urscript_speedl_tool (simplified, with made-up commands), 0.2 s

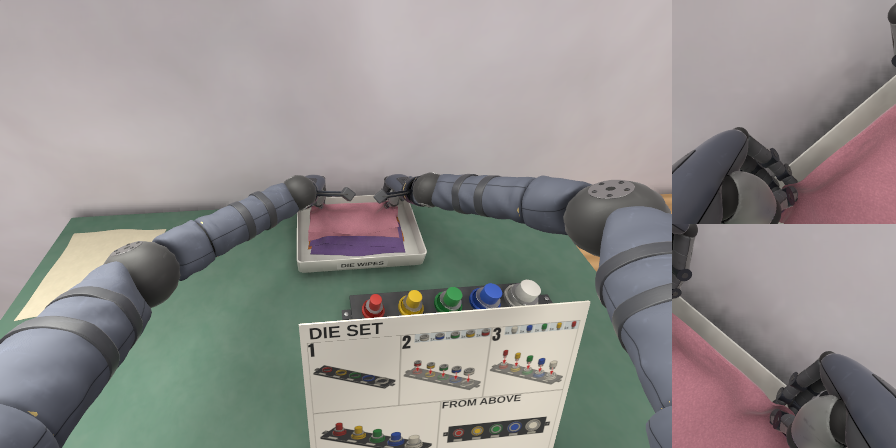R 147 595 609, -8 98 18, -22 -19 96, 0, tips 18 45 122, 21 57 126, 4 51 124, -13 49 122, -28 51 109. L -45 590 603, 5 98 19, -7 20 -98, 0, tips 17 -45 122, 21 -56 126, 2 -49 125, -13 -47 122, -28 -49 109. Base. Head 0 48. Camera 663, 0 74 67, 100 0 0

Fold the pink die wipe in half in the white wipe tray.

right: speedl(in_tool([-0.008, 0.023, 0.029, 0.32, 0.03, 0.06]), a=5)
right: rq_move(255)
right: set_thumb([0.000, 0.000, 0.000])
right: set_index([0.000, 0.000, 0.000])
right: set_middle([0.000, 0.000, 0.000])
right: set_ring([0.000, 0.000, 0.000])
right: set_little([0.000, 0.000, 0.000])
left: speedl(in_tool([-0.005, -0.018, 0.037, -0.37, 0.03, -0.02]), a=5)
left: rq_move(255)
left: set_thumb([0.000, 0.000, 0.000])
left: set_index([0.000, 0.000, 0.000])
left: set_middle([0.000, 0.000, 0.000])
left: set_ring([0.000, 0.000, 0.000])
left: set_little([0.000, 0.000, 0.000])
set_base([0.000, 0.000, 0.00])
set_head([0.00, 0.00])
